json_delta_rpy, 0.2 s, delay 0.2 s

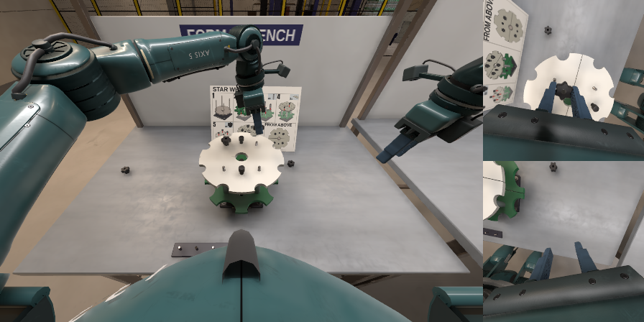R 372 -331 307, 11 6 -99, 42 -91 0, 43. L 526 -52 275, 0 -22 -98, -100 -1 0, 28. Base. Head 0 45. Camera 111 0 544, 71 0 -71, 0 -100 0

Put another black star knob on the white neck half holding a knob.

{"left": {"position": {"x": 1.5, "y": 0.0, "z": -14.7}, "grip": 0.00}}
